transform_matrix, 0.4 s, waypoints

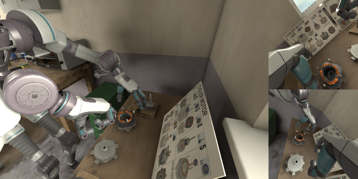R 592 -107 195, 0 0 -100, 58 82 1, 21, tips 24 29 134, 25 87 136, 8 54 93. L 620 149 134, 2 6 -100, -98 20 -1, 119, tips 21 14 151, 30 -130 153, 6 -130 155. Base. Camera 811 -359 535, -27 82 -51, 96 28 -4
right matrix: -0.817 0.577 0.004 0.592 0.577 0.817 0.004 -0.107 -0.001 0.005 -1.000 0.195; gripper: 0.021; thumb: 0.024 0.029 0.134; index: 0.025 0.087 0.136; middle: 0.008 0.054 0.093
left matrix: -0.204 -0.979 0.020 0.620 -0.977 0.205 0.056 0.149 -0.059 -0.009 -0.998 0.134; gripper: 0.119; thumb: 0.021 0.014 0.151; index: 0.030 -0.130 0.153; middle: 0.006 -0.130 0.155
base: 0.000 0.000 0.000

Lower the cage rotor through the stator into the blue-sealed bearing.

right matrix: -0.817 0.577 0.004 0.592 0.577 0.817 0.003 -0.107 -0.001 0.005 -1.000 0.195; thumb: 0.024 0.029 0.133; index: 0.025 0.087 0.135
left matrix: -0.204 -0.979 0.019 0.641 -0.977 0.205 0.060 0.176 -0.063 -0.006 -0.998 0.174; index: 0.030 -0.129 0.153; middle: 0.006 -0.130 0.154
